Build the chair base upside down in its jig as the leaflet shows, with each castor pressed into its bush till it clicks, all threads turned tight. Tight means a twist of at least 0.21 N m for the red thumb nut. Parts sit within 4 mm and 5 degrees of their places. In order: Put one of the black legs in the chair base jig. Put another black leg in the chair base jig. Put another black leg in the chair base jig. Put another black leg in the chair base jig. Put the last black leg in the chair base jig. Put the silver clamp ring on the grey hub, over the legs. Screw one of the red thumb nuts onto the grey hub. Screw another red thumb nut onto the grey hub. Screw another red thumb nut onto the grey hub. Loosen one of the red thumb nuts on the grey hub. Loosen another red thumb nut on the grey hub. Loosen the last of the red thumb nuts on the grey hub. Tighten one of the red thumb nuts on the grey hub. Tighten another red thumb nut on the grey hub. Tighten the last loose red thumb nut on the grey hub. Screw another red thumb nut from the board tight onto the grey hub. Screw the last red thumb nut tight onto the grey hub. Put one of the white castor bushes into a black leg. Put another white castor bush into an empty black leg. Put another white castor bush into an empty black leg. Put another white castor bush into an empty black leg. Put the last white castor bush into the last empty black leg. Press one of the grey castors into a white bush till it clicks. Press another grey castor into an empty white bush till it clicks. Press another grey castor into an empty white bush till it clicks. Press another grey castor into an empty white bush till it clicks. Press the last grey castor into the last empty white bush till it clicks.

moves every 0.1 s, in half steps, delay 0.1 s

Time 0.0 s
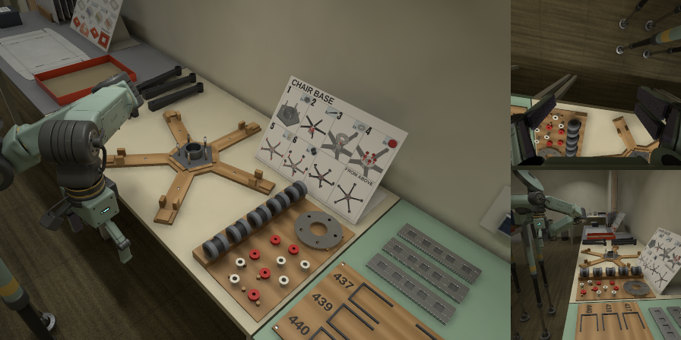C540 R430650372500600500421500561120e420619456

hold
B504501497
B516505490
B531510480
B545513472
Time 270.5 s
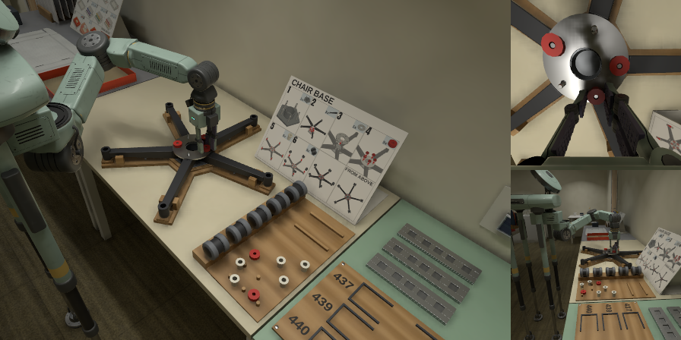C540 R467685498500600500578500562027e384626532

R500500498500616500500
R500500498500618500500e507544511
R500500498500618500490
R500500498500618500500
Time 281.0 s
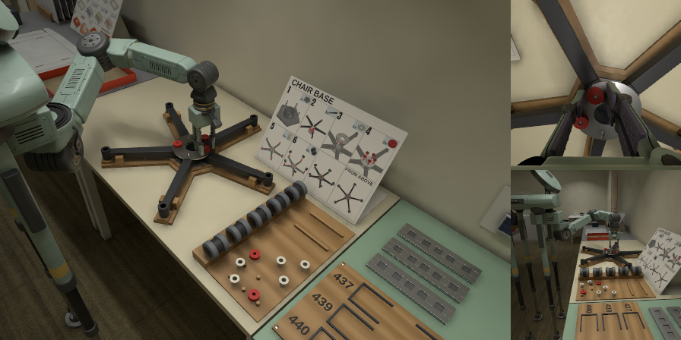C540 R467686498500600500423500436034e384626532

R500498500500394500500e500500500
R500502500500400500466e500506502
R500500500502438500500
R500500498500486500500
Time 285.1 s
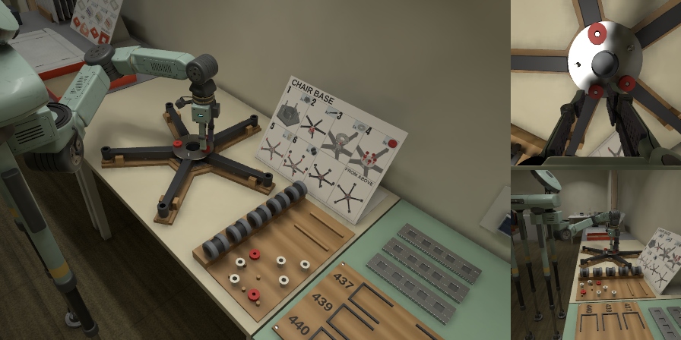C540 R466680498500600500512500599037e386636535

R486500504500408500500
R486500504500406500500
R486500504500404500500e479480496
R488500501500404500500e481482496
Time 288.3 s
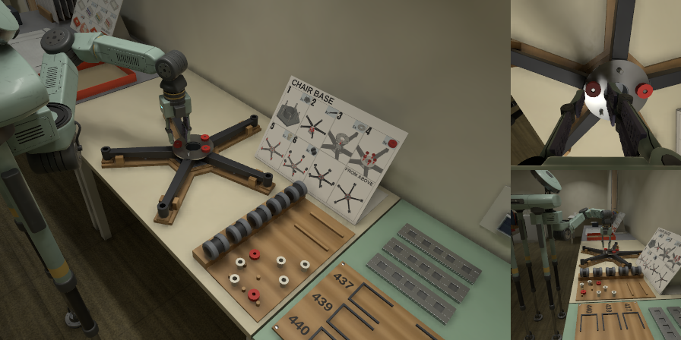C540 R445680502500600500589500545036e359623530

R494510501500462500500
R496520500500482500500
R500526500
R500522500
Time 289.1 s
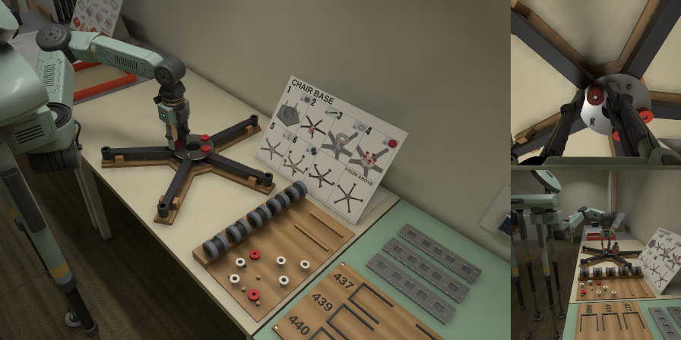C540 R444686502500600500565500576037e357621529

R500500500500502500483
R500500500500510500500
R500500500500548500500
R500500500500588500500
R500500502500612500500e508552519
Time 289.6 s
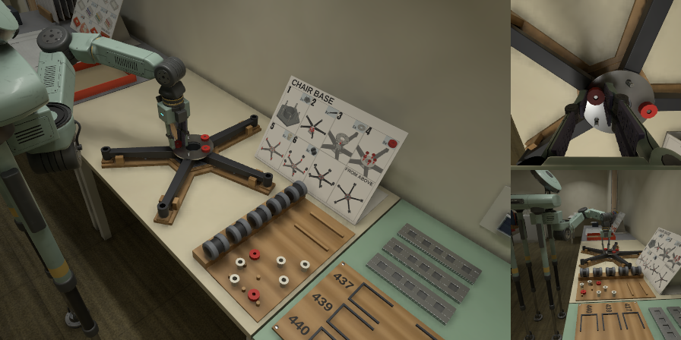C540 R444686502500600500581500559027e357622529

R500500500500614500500
R500500500500616500500
R500500500500616500490e512550515
R500500500500616500500
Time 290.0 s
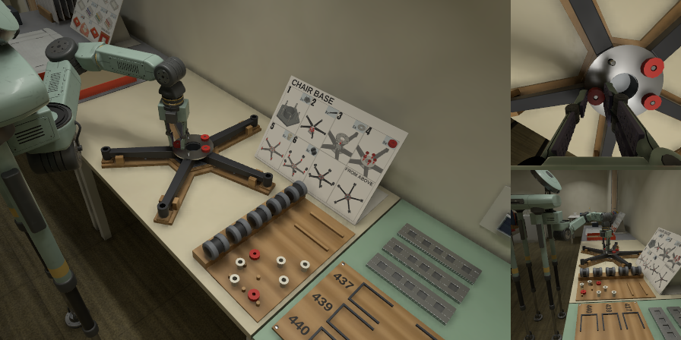C540 R444686502500600500598500482026e359632533

R500500500500614500500e505526507
R500498500500614500500e502504502
R500498500500616500500e502506502
R500498500500614500500e500494498
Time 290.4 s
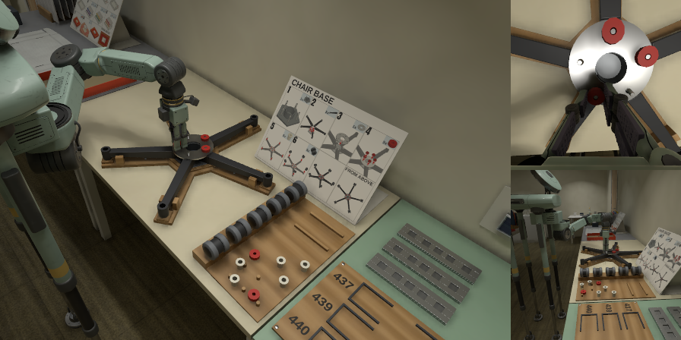C540 R444686502500600500562500422026e360638535

R500498500500616500500
R500498502500616500500e500494498
R500498502500614500500
R500498502500616500500e500492498
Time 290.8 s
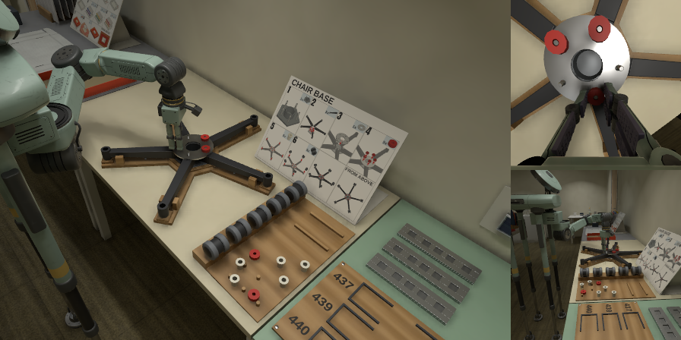C540 R444686502500600500486500401026e360639535

R500498502500616500500e500492498
R500498502500616500500e500498500
R500498502500616500500e500498500
R500498502500614500500
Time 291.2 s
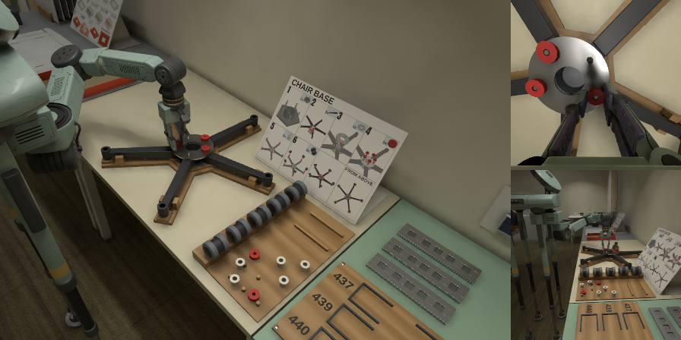C540 R444686502500600500412500452026e360639535

R500498502500616500500e500494498
R500498502500616500500e500500500
R500498502500616500500e498492498
R500498502500614500500e500498500
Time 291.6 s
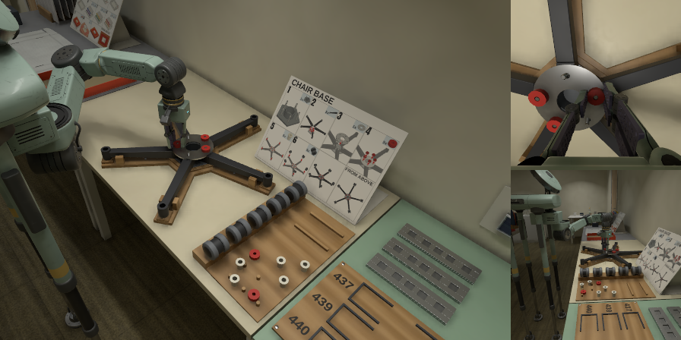C540 R444686502500600500405500531026e361639535

R500498502500616500500e502500500
R500498502500614500500e498498500
R500498502500614500500e502506502
R500498502500614500500
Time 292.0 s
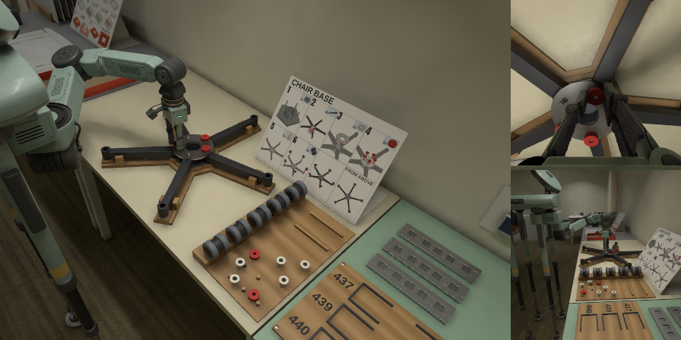C540 R444686502500600500457500590026e361639535

R500498502500610500500
R500498502500572500500
hold
R500498500500504500500
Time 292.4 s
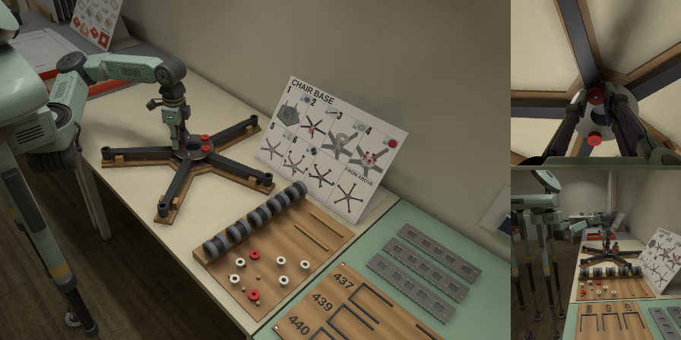C540 R444686502500600500518500598026e362644536

hold
R500498500500492500510
R500498500500454500508
R500498500500410500500
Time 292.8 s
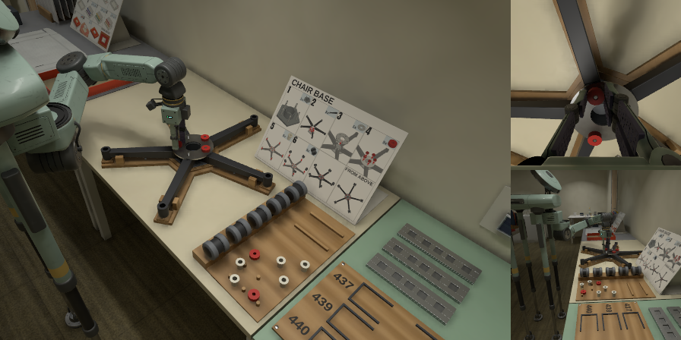C540 R444686502500600500514500599030e362644536

R500500500500388500500e487454489
R500500500500384498500
R500500500500384498500
R500500500500380500500
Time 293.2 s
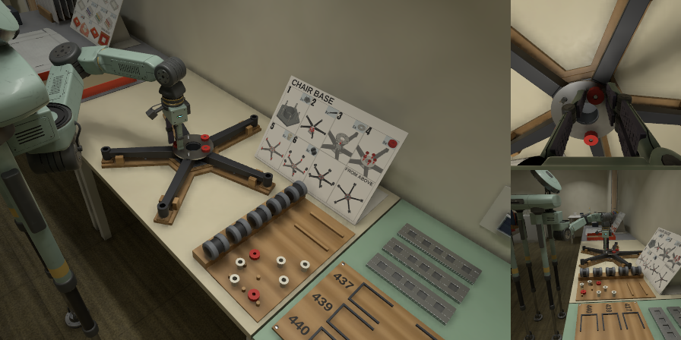C540 R444686502500600500439500579034e360636534

R500498500500384500500
R500498500500382500500
R500500500500382498500e493476491
R500500500500382498500e495486494
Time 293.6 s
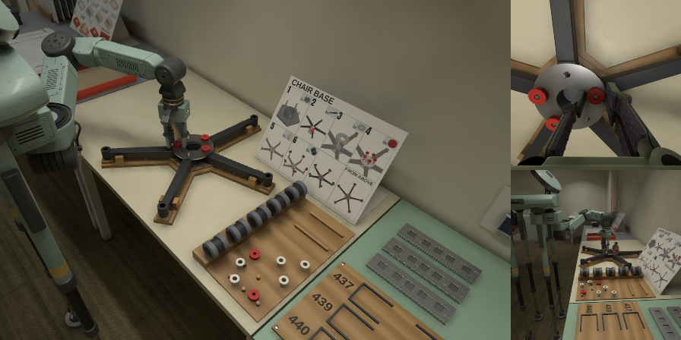C540 R444685502500600501400500509034e358627531

R500500500498382500500e498504502
R500500500500382500500e500494498
R500500500500382500500e500506502
R500500500500382500500e498496498
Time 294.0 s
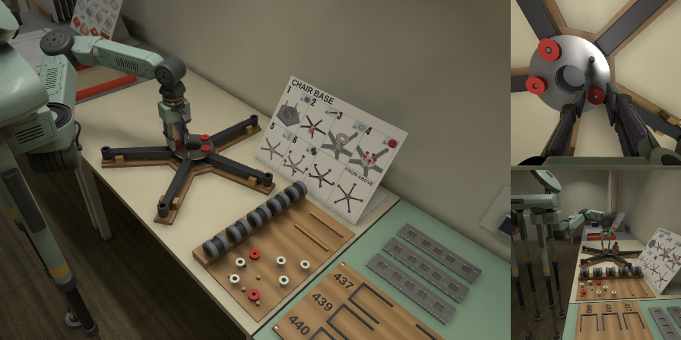C540 R444686502500600500427500432034e358625531

R500500500500382500500e500504502
R500500500500382500500e500500500
R500500500500384500500e500506502
R500500500500382500500e500498498
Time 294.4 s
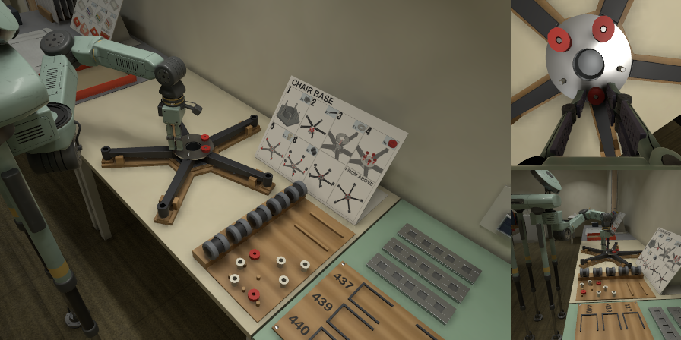C540 R444685502500600500502500400034e358626531

R500500500500384500500e500500500
R500500500500384500500e500496498
R500500500500382500500e500504502
R500500500500382500500e500496498
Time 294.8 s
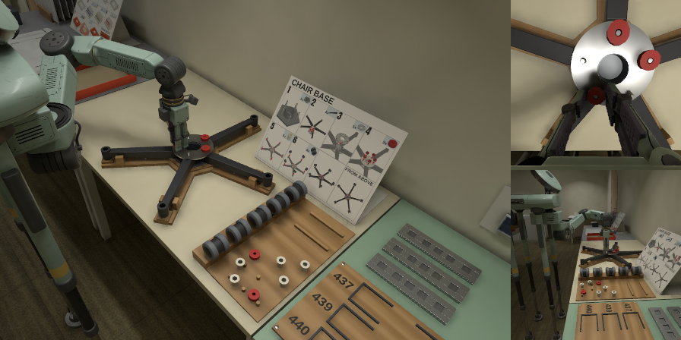C540 R444686502500600500575500434034e358625531

R500500500500382500500e500500500
R500500500500380500500e500494498
R500500500500382500500e502500500
R500500500500392500466e500490496
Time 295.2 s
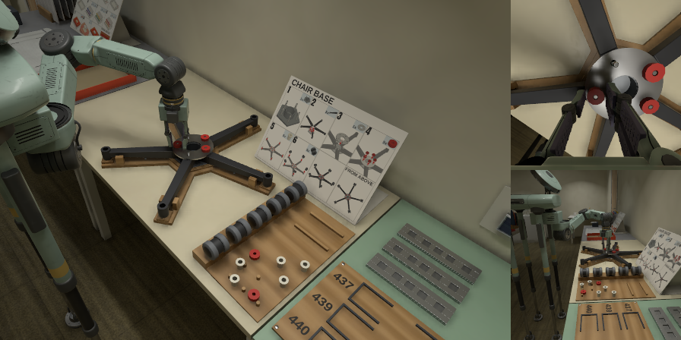C540 R444686502500600500600500502034e358625531

R500500500500430500500
R500500500500480500500
R500500500500542500500
R500500500500588500500
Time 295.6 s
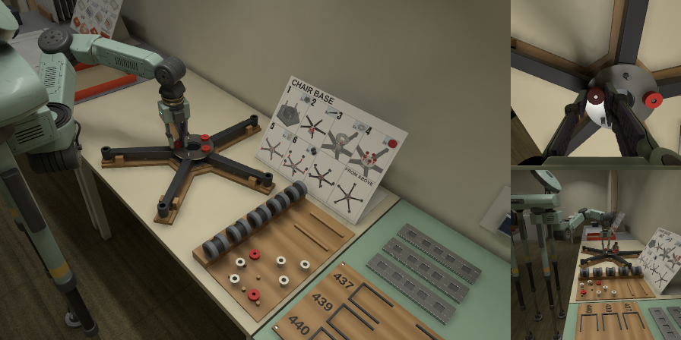C540 R444686502500600500587500549027e357623530

R500500500500610500500e510552519
R500500500500614500500
R500500500500614500500
R500500500500612500500
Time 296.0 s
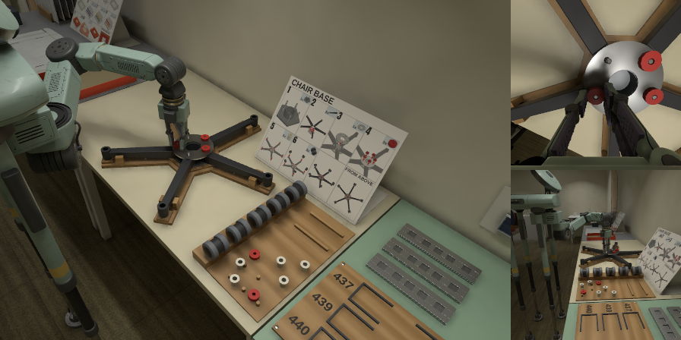C540 R444686502500600500596500473027e359632533

R500500500500614500500
R500500500500614500500e502510502
R500500500500614500500
R500500500500612500500e498492498
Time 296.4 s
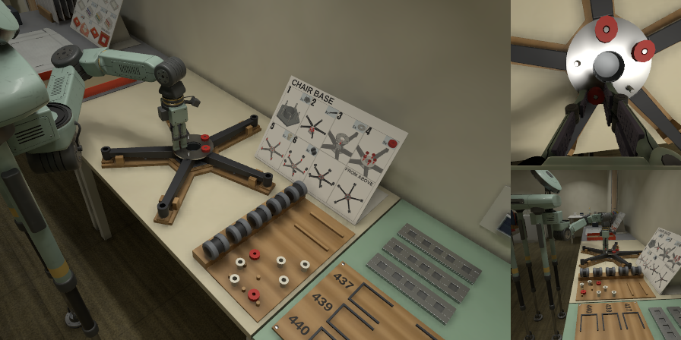C540 R444686502500600500546500411026e361639535

R500500500500612500500
R500500500500614500500e498492498
R500500502500612500500e500496498
R500500500500612500500e500500500
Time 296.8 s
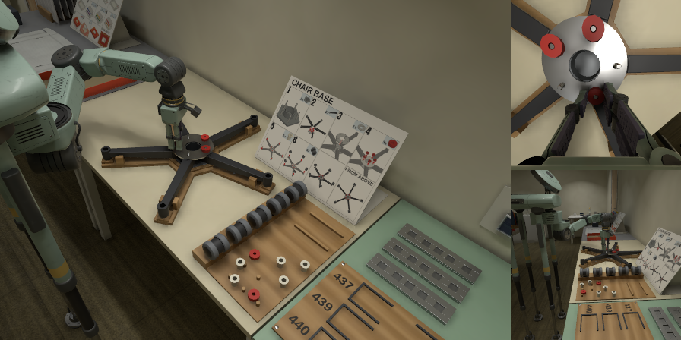C540 R444686502500600500469500405026e361639535

R500498500500614500500e500500500
R500498500500614500500e500506502
R500498500500614500500e500492498
R500498502500614500500e500500500
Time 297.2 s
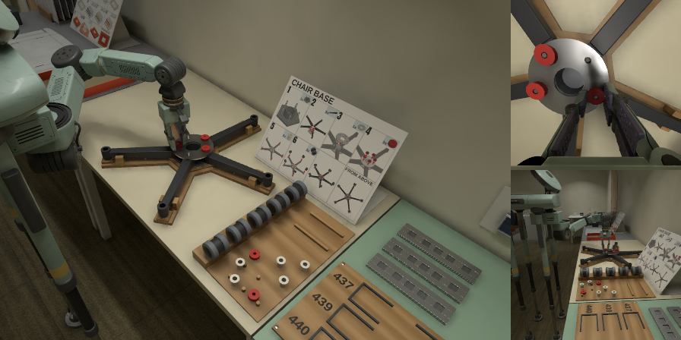C540 R444686502500600500410500457026e360639535

R500498500500614500500e500494498
R500498502500614500500e498500500
R500498500500612500500e502504502
R500498500500612500500e500496500
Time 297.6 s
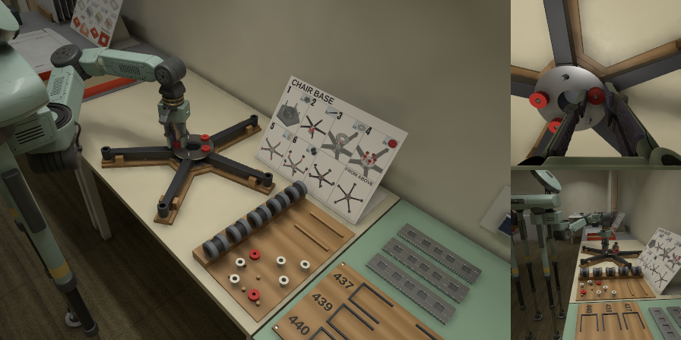C540 R444686502500600500406500535026e360638535

R500498500500614500500
R500498500500614500500e498492498
R500498500500612500500e502494498
R500498500500608500500
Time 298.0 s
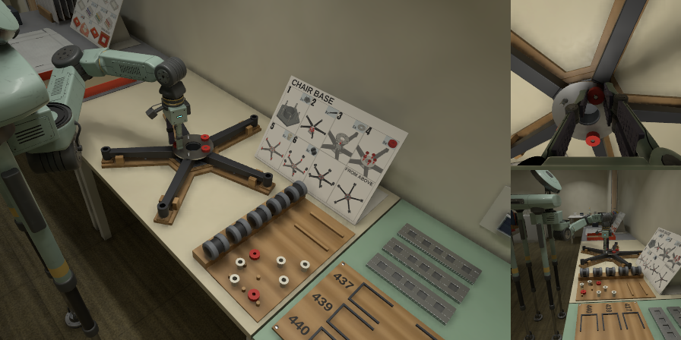C540 R444686502500600500452500588026e361639535

R500498502500584500500
R500498500500558500500
R500498500500534500500
R500498500500520500500
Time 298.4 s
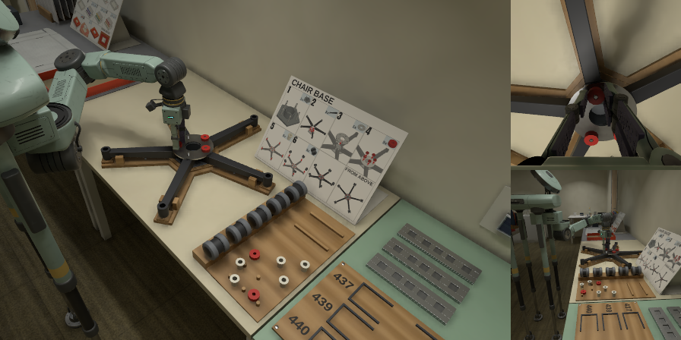C540 R444686502500600500512500599026e362642536

hold
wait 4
R500496500
hold
hold
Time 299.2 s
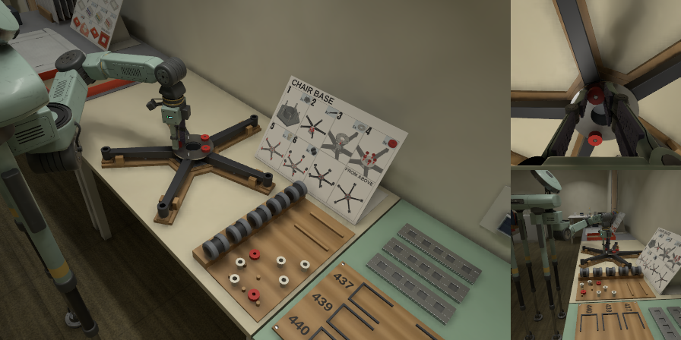C540 R444686502500600500517500598026e362643536

R500496500500466500510
R500496500500430500507
R500498500500412500500
R500500502500408500500
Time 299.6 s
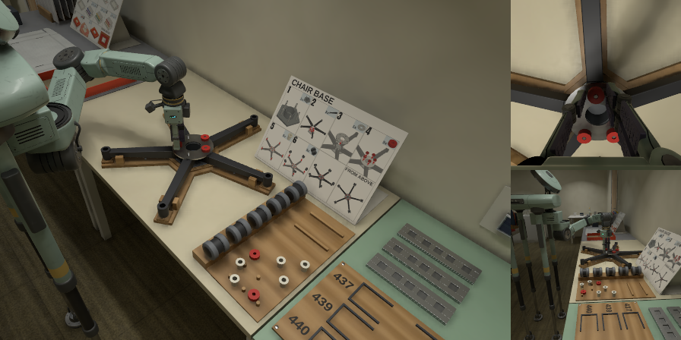C540 R444685502500600500486500599034e361640535

R500500500500408500500e489460489
R500500500500410500500
R500500500500410498500
R500500500500416498466
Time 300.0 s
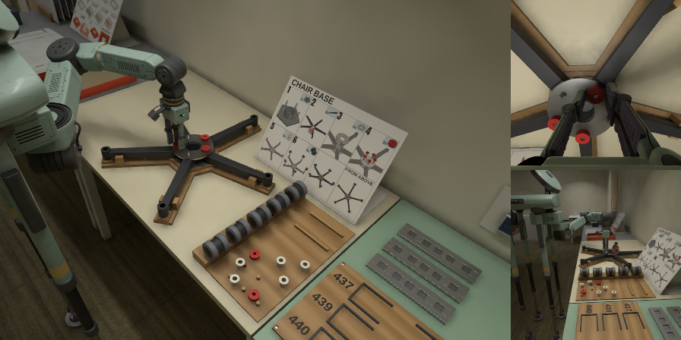C540 R444685502499600500434499575034e360633533

R500500500500446500500
R500500500500488500500
R500500500500540500500
R498500500500580500500
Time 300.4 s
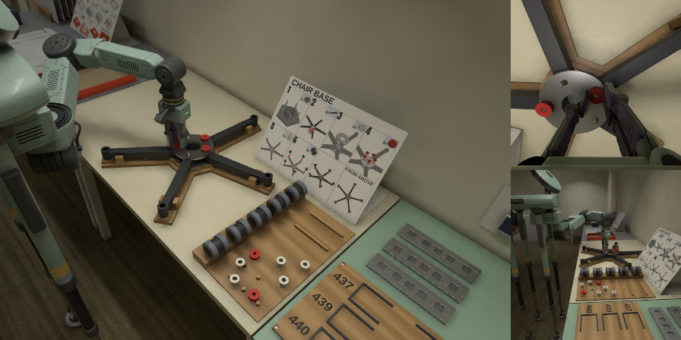C540 R444685502500600500411500545027e359628532

R500500502500602500500
R500500502500608500500e509538511
R502500502500608500500
R502500502500604500500
